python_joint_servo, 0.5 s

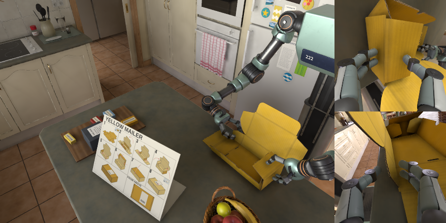R joints 11 17 61 88 -95 -11, 438 -164 41, -4 95 -31, 99 -1 -14, 36, tips 0 -27 146, 12 25 147, -12 27 147. L joints 16 4 84 46 -96 98, 511 110 79, 3 -66 -75, 2 -75 66, 52, tips 0 35 145, 12 -34 147, -12 -34 147. Torso joints 878. Base. Camera 1219 407 942, -41 -66 -63, -83 56 -4
right.servo_j([0.184, 0.303, 1.073, 1.529, -1.652, -0.190])
right.gripper.move(0.036)
right.move_thumb(0.000, -0.027, 0.146)
right.move_index(0.012, 0.025, 0.147)
right.move_middle(-0.012, 0.027, 0.147)
left.servo_j([0.279, 0.074, 1.470, 0.803, -1.681, 1.705])
left.gripper.move(0.052)
left.move_thumb(0.000, 0.035, 0.145)
left.move_index(0.012, -0.034, 0.147)
left.move_middle(-0.012, -0.034, 0.147)
torso.move(0.878)
base.move(0.000, 0.000, 0.000)

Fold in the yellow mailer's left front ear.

right.servo_j([0.352, 0.384, 0.858, 1.464, -1.694, -0.399])
right.gripper.move(0.035)
right.move_index(0.012, 0.026, 0.147)
right.move_middle(-0.012, 0.026, 0.146)
left.servo_j([0.278, 0.074, 1.463, 0.802, -1.679, 1.701])
left.gripper.move(0.049)
left.move_thumb(0.000, 0.032, 0.146)
